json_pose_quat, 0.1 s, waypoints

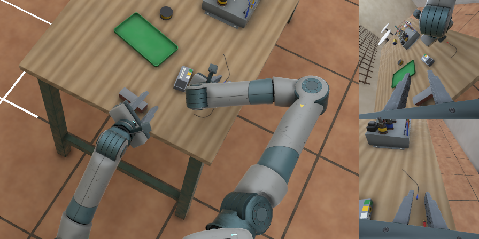R 368 -710 41, -4 -75 -66, -100 4 1, 28. L 497 -430 176, 10 -87 -48, -81 21 -55, 44. Camera 82 297 1714, 18 -42 -89, -84 -53 9
{"right": {"position": [0.368, -0.710, 0.041], "rotation": [0.301, 0.630, -0.657, 0.285], "gripper": 0.028}, "left": {"position": [0.497, -0.430, 0.176], "rotation": [0.197, 0.416, -0.752, 0.472], "gripper": 0.044}}

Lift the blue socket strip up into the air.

{"right": {"position": [0.369, -0.713, 0.038], "rotation": [0.303, 0.632, -0.655, 0.283], "gripper": 0.013}, "left": {"rotation": [0.202, 0.416, -0.751, 0.472]}}
